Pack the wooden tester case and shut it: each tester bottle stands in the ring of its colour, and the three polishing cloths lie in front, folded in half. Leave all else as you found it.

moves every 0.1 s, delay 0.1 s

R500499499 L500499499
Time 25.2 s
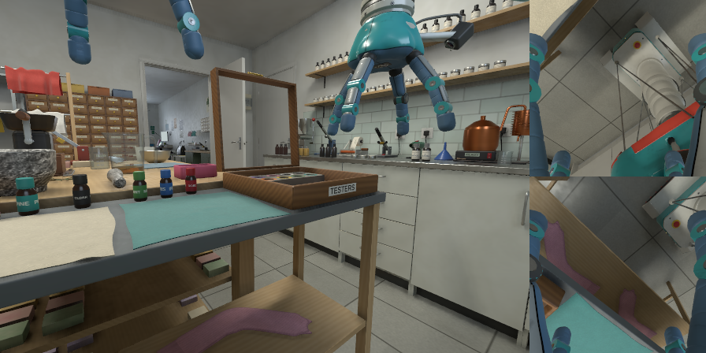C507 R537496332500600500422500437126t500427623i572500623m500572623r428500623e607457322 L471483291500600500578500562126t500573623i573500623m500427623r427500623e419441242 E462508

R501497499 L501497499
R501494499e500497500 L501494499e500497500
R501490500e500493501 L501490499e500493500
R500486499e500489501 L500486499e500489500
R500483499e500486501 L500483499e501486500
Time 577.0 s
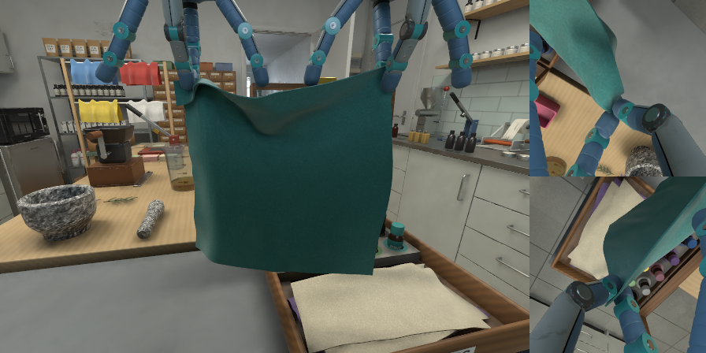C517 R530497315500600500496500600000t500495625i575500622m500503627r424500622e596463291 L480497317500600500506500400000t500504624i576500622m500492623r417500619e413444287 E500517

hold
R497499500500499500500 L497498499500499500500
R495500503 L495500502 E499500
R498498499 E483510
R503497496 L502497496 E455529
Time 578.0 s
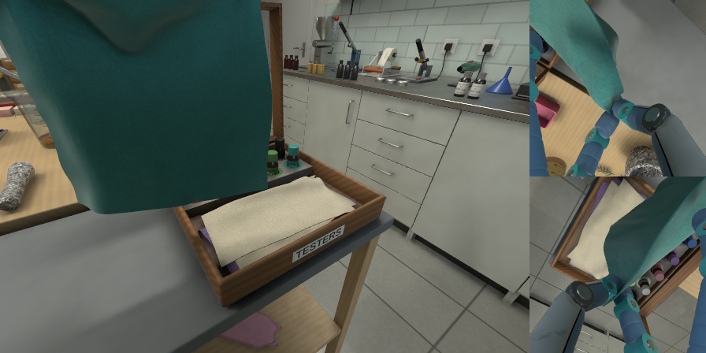C532 R493491320500600500456500590000t500495625i575500622m500503627r424500622e562457324 L446491302500600500545500411000t500504624i576500622m500492623r417500619e397438248 E477532

hold
hold
hold
L500499499
hold
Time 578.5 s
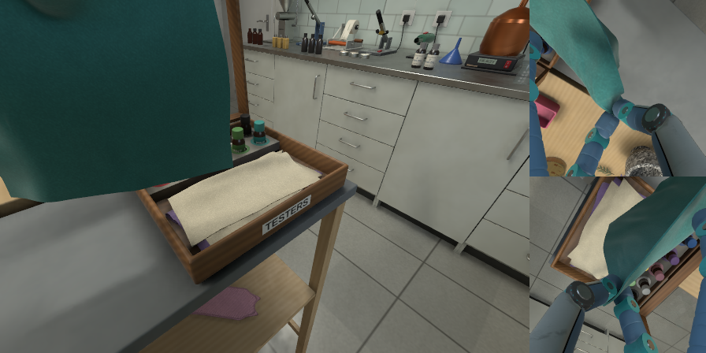C535 R485489320500600500449500586000t500495625i575500622m500503627r424500622e554456330 L440489297500600500553500415000t500504624i576500622m500492623r417500619e395437239 E471535

hold
hold
hold
hold
hold
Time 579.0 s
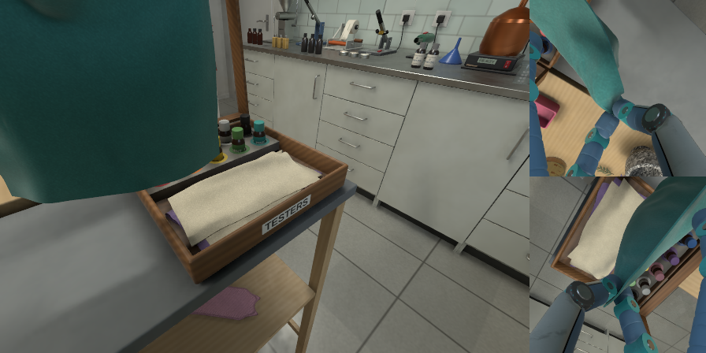C535 R485489320500600500449500586000t500495625i575500622m500503627r424500622e554456330 L440489297500600500553500415000t500504624i576500622m500492623r417500619e395437239 E471535

hold
R501499499
R501499500 L502498500
R503499503500499500500e504497500 L504498502500499500500
R506499508500498500500e509495500 L507499505
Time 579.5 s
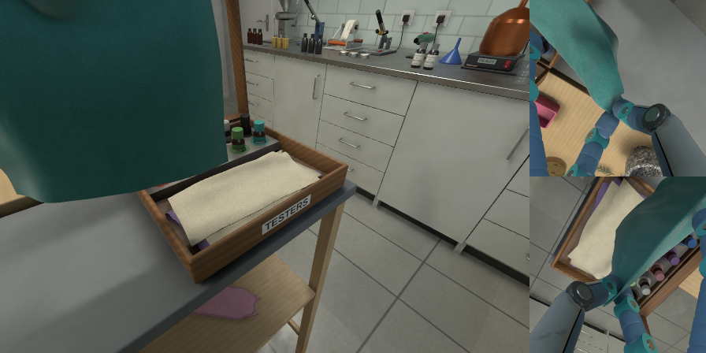C535 R485489320500600500448500586000t500495625i575500622m500503627r424500622e554456330 L440489297500600500553500415000t500504624i576500622m500492623r417500619e396437239 E471535

R510499514500497500500e513494500 L511499509500498500500
R512499519500496500500e514495500 L515499512501496500500
R514499522500496500500e515500501 L517499514501496500500
R514499523500496500500 L518499515500496500500
R514499523501496500500 L518499516500496500500
